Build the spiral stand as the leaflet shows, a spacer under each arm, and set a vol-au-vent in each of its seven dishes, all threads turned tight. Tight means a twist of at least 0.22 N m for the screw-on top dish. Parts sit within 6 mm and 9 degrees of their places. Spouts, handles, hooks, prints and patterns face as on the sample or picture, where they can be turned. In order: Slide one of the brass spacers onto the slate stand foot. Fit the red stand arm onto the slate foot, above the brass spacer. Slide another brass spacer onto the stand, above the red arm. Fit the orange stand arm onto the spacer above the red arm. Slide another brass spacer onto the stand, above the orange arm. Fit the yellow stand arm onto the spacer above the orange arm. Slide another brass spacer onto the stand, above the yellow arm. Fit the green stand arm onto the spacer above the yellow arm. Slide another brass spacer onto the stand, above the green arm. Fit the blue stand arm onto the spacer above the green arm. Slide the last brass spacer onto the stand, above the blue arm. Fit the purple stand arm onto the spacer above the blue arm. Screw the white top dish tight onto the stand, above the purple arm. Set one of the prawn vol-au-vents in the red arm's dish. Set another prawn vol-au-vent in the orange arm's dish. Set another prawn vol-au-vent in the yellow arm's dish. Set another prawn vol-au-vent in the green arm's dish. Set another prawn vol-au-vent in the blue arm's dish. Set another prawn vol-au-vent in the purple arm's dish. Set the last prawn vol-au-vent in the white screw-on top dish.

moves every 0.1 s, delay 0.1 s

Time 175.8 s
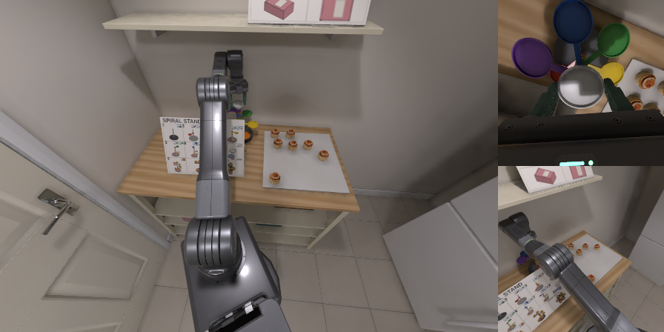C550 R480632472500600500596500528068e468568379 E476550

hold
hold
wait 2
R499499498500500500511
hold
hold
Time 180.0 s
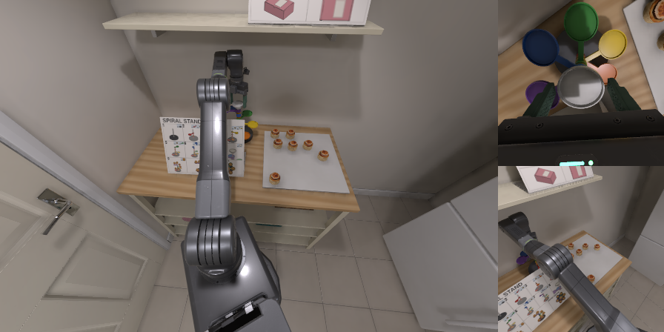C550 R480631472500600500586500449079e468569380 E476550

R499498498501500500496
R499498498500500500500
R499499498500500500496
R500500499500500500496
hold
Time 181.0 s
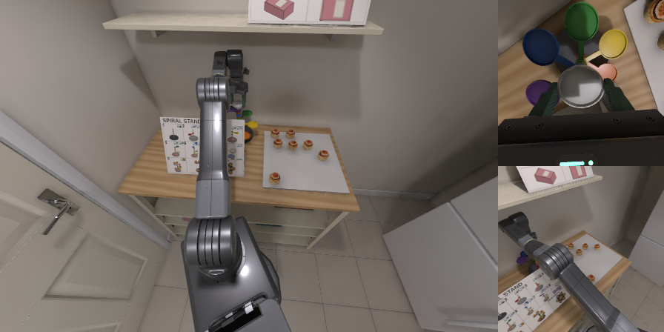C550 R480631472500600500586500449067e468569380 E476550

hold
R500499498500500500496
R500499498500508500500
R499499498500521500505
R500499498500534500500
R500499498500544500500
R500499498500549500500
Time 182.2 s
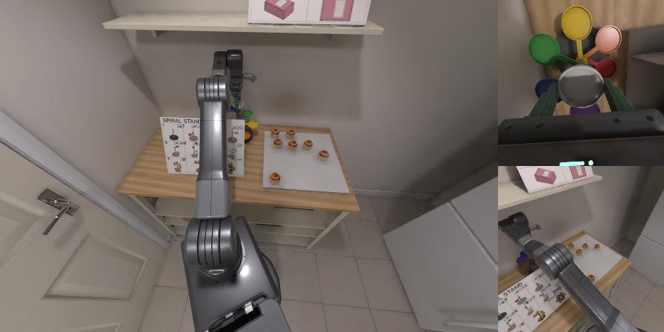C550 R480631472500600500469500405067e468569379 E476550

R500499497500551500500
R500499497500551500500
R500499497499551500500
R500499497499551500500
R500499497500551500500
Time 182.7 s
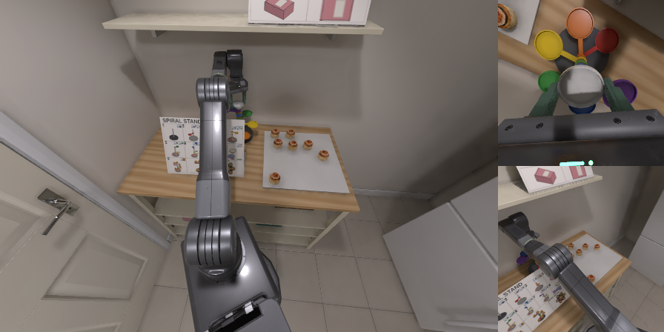C550 R480631472500600500404500472067e468569380 E476550

R499499497500550500500
R499499497500550500500
R499499497500551500500
R499499497500551500500
R499499497500551501500
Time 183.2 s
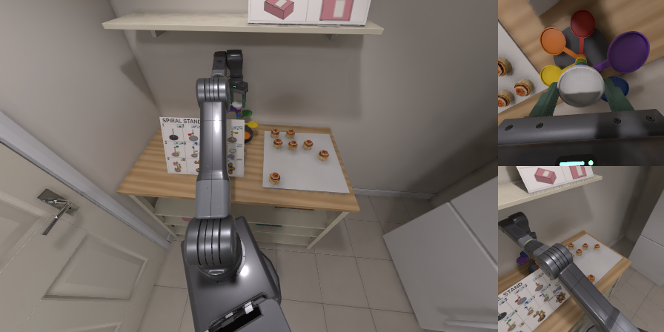C550 R480631472500600500423500564067e467569380 E476550

R499499497500551501500
R499499497500551501500
R498499497500551500500
R498499497500551500500
R498499498500550500500
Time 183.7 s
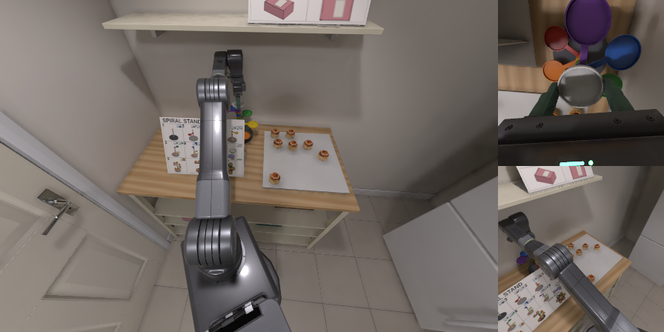C550 R480631472500600500510500600067e467569380 E476550

R498500498500550500500
R498500498500550500500
R499500498500550500500
R499500498500543500500
R499499498500533500500
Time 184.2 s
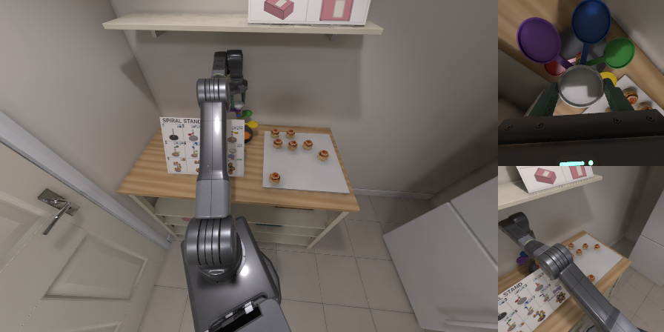C550 R480631472500600500590500545067e468569380 E476550

R499499498501521500500
R499499498501509500500
R499499498500502500500
hold
hold
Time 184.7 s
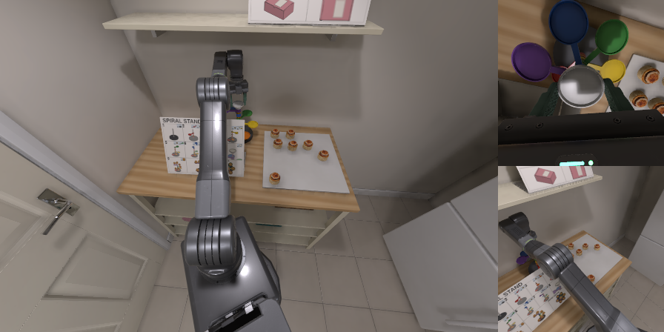C550 R480631472500600500596500526067e468569380 E476550

R499499498500500500512
hold
hold
hold
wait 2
R500499499500492500500
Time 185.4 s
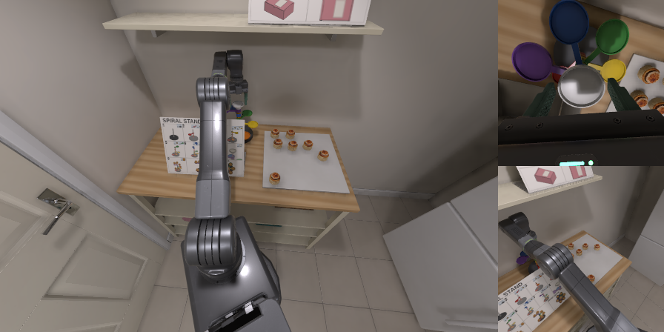C550 R480632472500600500596500526079e468568380 E476550

R499499499500479500500
R499499499500466500500
R499499498500456500500
R500499498500451500500
R500499498500449500500
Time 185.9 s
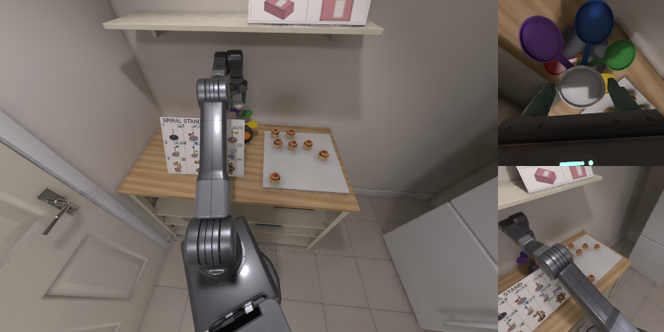C550 R480632472500600500559501581079e468569380 E476550

R500499499500449500500
R499499499500450500500
R499499498500450500500
R499499498500449500500
R500499498500449500500
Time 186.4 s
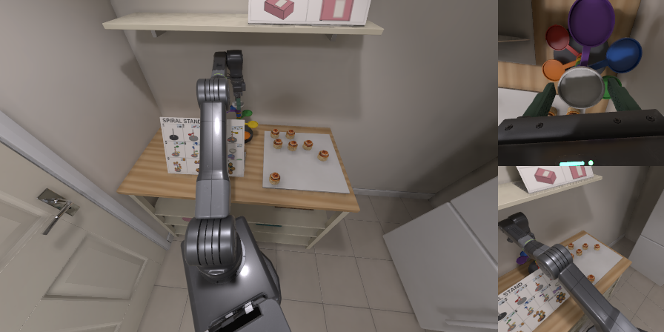C550 R480632472500600499466501594079e467569380 E476550

R500499498500449500500
R500499498500449500500
R499498498500449500500
R499498499500450500500
R499499499500450500500
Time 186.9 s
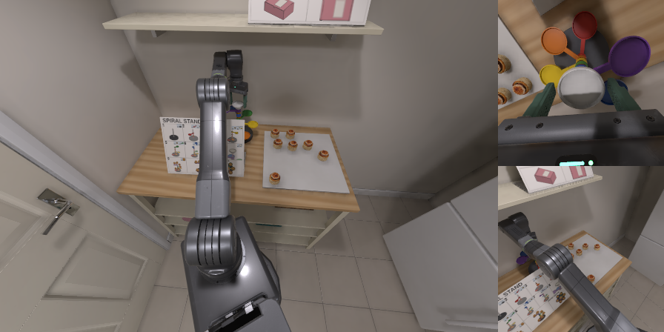C550 R480631472500600500401500516079e467569380 E476550

R500500498500449500500
R500499498500449500500
R500498498500449500500
R499499499500449500500
R499499499500449500500
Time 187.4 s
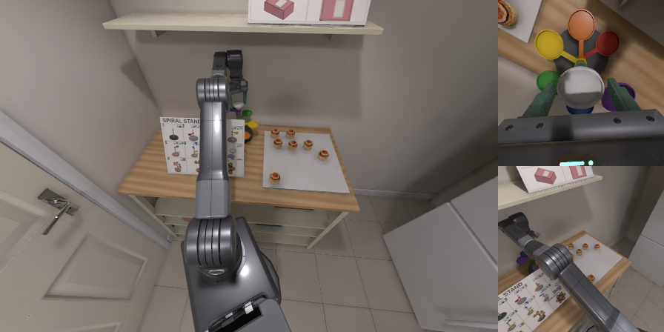C550 R480632472500600500425500434079e467569380 E476550

R499499498500449500500
R500499498500450500500
R500498498500450500500
R500499499500449500500
R499499499501449500500
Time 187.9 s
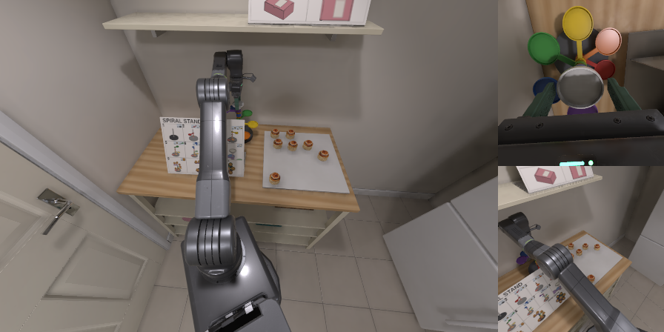C550 R480632472500600500513500401079e468569380 E476550

R499499498501450500500
R499498498500451500500
R499499498500457500500
R500500498500467500500
R500498498500479500500
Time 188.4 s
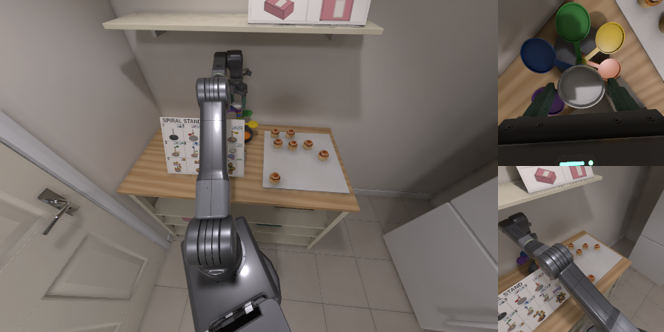C550 R480632472500600500582500443079e468568379 E476550

R500499499500491500500
R499499499
hold
R499498498500500500496
hold
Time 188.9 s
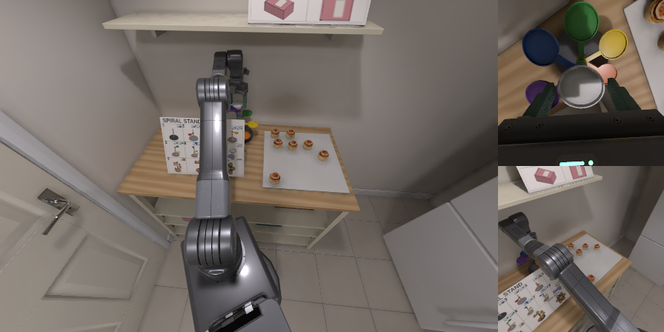C550 R480631472500600500587500450079e468569380 E476550

R500499498500501500496
R500499498500501500496
hold
R499499499
R499499499501500500496
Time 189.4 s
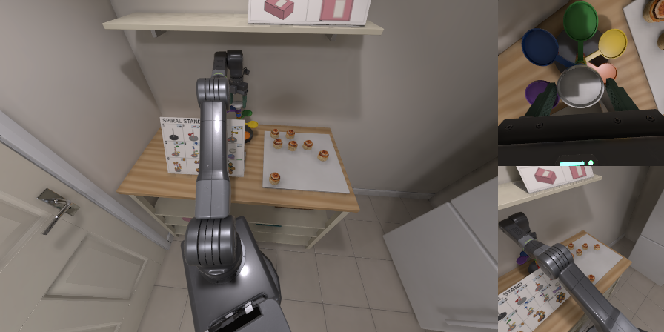C550 R480632472500600500586500449072e468569380 E476550

R499499498501500500496
hold
R499499498500500500496
hold
R500499498500500500496
R500499498500507500505
R500499498500521500500
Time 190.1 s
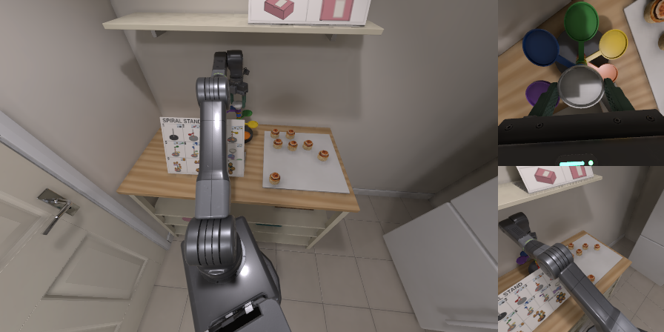C550 R480632472500600501585501448068e468568379 E476550

R500499498500534500500
R500499498500544500500
R500499498500549500500
R500499498500550500500
R500499498500551500500
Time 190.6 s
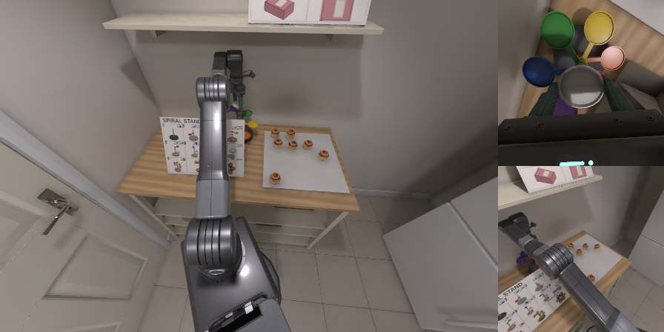C550 R480632472500600501527501404068e468568379 E476550

R500499498500551500500
R500499498500551500500
R500499497500551500500
R500499497500551500500
R500499497500551500500
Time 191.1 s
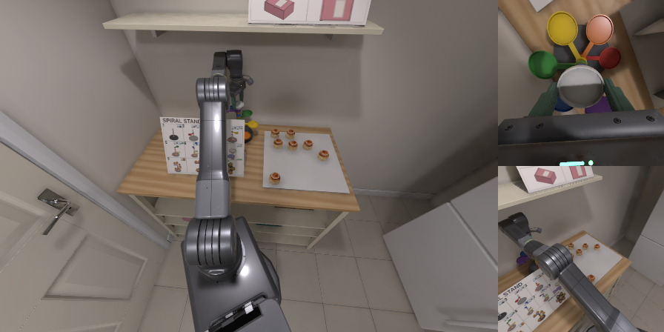C550 R480632472501600500435501424068e467569379 E476550

R500499497500550500500
R500499497500550500500
R500499497500551500500
R499499497500551500500
R499499497500551501500
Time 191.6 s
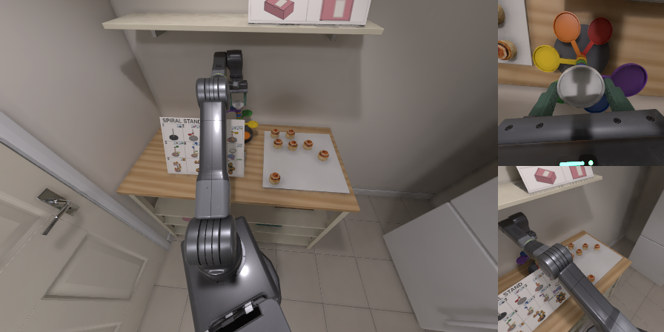C550 R480632472501600500401501510068e467569379 E476550

R499499497500551501500
R499499497500551501500
R499499497500551501500
R499499497500551500500
R499499497500551500500
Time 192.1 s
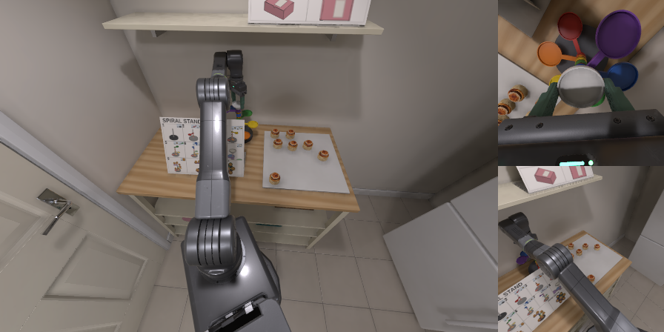C550 R480632472500600500462500592068e467569380 E476550

R499499497500550501500
R499499497500550501500
R499499498500551500500
R499499498500551500500
R499499498500550500500
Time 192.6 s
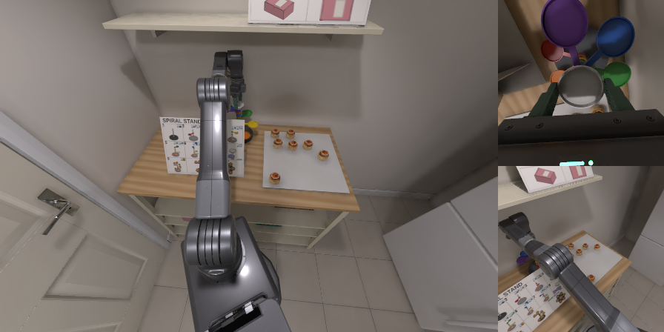C550 R480632472500600500546500589068e468569380 E476550

R499499498500549500500
R499499498500543500500
R499499498500533500500
R499499498500521500500
R499499498500509500500
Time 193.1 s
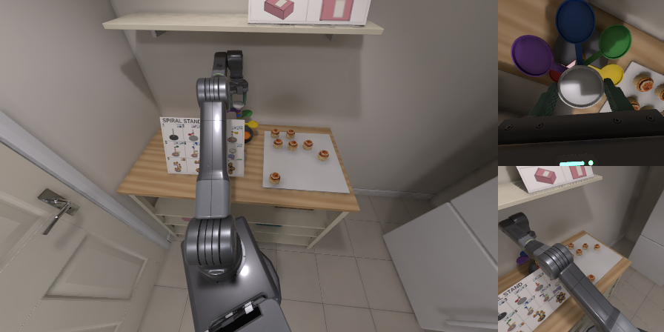C550 R480632472500600500595500531068e468569380 E476550

hold
hold
R499499498500500500511
hold
hold
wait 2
